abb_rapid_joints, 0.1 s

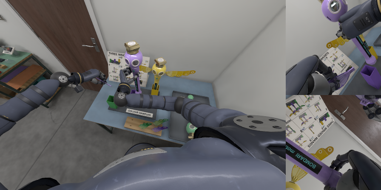R joints 39 12 -71 103 -47 -97 -16, 560 -93 391, 54 -84 -1, 84 53 -8, 37, tips 15 19 124, 23 70 125, 6 73 125, -10 43 56, -22 42 51. L joints 62 49 -75 93 101 -31 -31, 585 111 331, 14 -34 -93, -51 78 -36, 0, tips 16 -40 124, 22 -50 126, 5 -49 124, -12 -46 121, -27 -49 109. Torso joints 872. Base. Head -16 57. Camera 118 -19 810, 52 -15 -84, -28 -96 0
T_ROB_R: MoveAbsJ [38.9,12.4,-70.6,102.9,-46.9,-97.0,-15.7], vmax, fine, tool0;
T_ROB_R: g_MoveTo 37.0;
T_ROB_R: Set_thumb [15.1,19.3,124.3];
T_ROB_R: Set_index [23.1,69.9,125.1];
T_ROB_R: Set_middle [5.8,72.7,125.3];
T_ROB_R: Set_ring [-10.3,42.9,56.1];
T_ROB_R: Set_little [-21.9,41.8,50.7];
T_ROB_L: MoveAbsJ [62.0,48.9,-74.6,93.4,100.8,-31.2,-30.9], vmax, fine, tool0;
T_ROB_L: g_MoveTo 0.0;
T_ROB_L: Set_thumb [16.1,-39.7,123.8];
T_ROB_L: Set_index [22.3,-50.2,125.7];
T_ROB_L: Set_middle [5.4,-48.7,124.5];
T_ROB_L: Set_ring [-12.5,-46.3,121.2];
T_ROB_L: Set_little [-27.3,-49.2,109.3];
Set_torso [871.9];
Set_base [0.0,0.0,0.0];
Set_head [-16.0,57.0];

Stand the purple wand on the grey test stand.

T_ROB_R: MoveAbsJ [40.0,10.0,-70.9,98.1,-48.6,-93.4,-11.6], vmax, fine, tool0;
T_ROB_R: g_MoveTo 22.2;
T_ROB_R: Set_thumb [18.1,56.5,112.0];
T_ROB_R: Set_index [21.2,50.5,119.1];
T_ROB_R: Set_middle [5.2,51.5,117.3];
T_ROB_R: Set_ring [-10.4,43.2,56.0];
T_ROB_R: Set_little [-21.5,41.8,50.7];
T_ROB_L: MoveAbsJ [62.0,49.0,-74.6,93.5,100.8,-31.2,-30.8], vmax, fine, tool0;
T_ROB_L: g_MoveTo 0.2;
T_ROB_L: Set_thumb [18.2,-73.7,105.8];
T_ROB_L: Set_index [17.7,-28.1,114.6];
T_ROB_L: Set_middle [4.8,-40.8,119.7];
T_ROB_L: Set_ring [-11.3,-42.1,119.2];
T_ROB_L: Set_little [-27.4,-49.5,109.3];
Set_base [-0.1,0.0,0.0];
